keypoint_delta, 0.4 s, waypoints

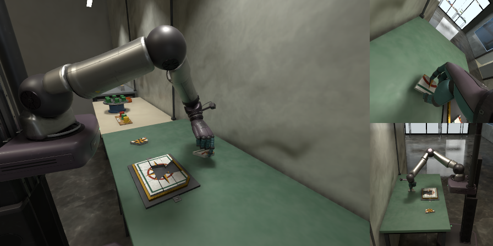R 90 366 636, 1 100 -1, 43 -1 -90, 27, tips 15 18 124, 15 75 125, 6 45 62, -10 43 56, -22 42 51. Base. Camera 425, 0 35 94, 100 0 0

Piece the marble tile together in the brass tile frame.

R451500477521500488474501510t502522495i503479495m500499501r500500500l500500500 B500500500
